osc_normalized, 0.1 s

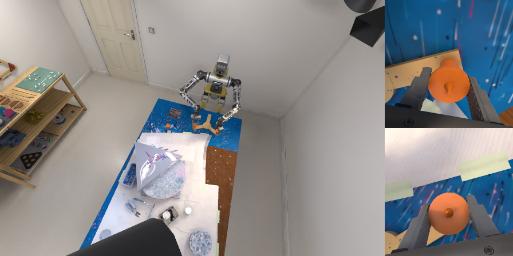R 586 -126 840, 57 10 -82, 18 -98 0, 48. L 579 148 830, 0 0 -100, 84 54 0, 48. Base. Camera 1725 27 2489, -55 -9 -83, -26 96 7

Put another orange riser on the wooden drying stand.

[-0.006, 0.008, -0.001, 0.000, 0.000, 0.000, 0.30, 0.000, 0.000, 0.000, 0.000, 0.000, 0.000, 0.30, 0.000, 0.000, 0.000]
